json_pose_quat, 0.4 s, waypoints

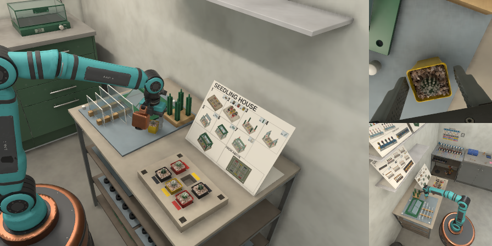R 643 -234 50, 0 0 -100, 42 -91 0, 66. Base. Camera -60 -1062 865, 60 54 -60, 69 -72 4
{"arm": {"position": [0.643, -0.234, 0.050], "rotation": [0.001, -0.977, -0.215, 0.000], "gripper": 0.066}, "base": [0.000, 0.000, 0.000]}

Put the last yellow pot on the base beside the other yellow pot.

{"arm": {"rotation": [0.001, -0.977, -0.214, -0.001], "gripper": 0.040}}
